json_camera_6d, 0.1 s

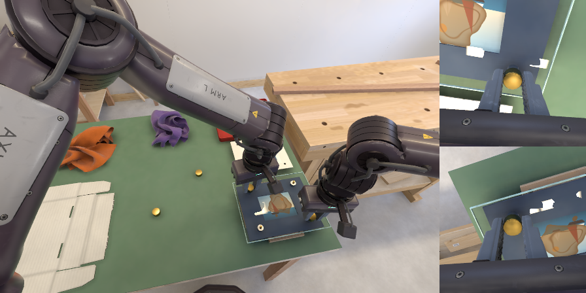R 247 183 548, 1 65 76, -100 -1 2, 21. L 89 118 604, 0 64 77, -96 21 -17, 22. Base. Head 2 50. Camera 601, 0 -64 -77
{"right": {"position": [0.247, 0.183, 0.548], "rotation": [-0.022, 0.763, -0.646, -1.000, -0.013, 0.019], "gripper": 0.021}, "left": {"position": [0.089, 0.118, 0.604], "rotation": [0.272, 0.739, -0.616, -0.962, 0.209, -0.174], "gripper": 0.022}, "base": [0.000, 0.000, 0.000], "head": [0.036, 0.872]}

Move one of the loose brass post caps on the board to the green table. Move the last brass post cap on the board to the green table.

{"right": {"position": [0.247, 0.183, 0.548], "rotation": [0.088, 0.760, -0.644, -0.996, 0.071, -0.052], "gripper": 0.000}, "left": {"position": [0.089, 0.118, 0.604], "rotation": [0.372, 0.712, -0.596, -0.928, 0.288, -0.235], "gripper": 0.000}, "base": [0.000, 0.000, 0.000], "head": [0.036, 0.872]}
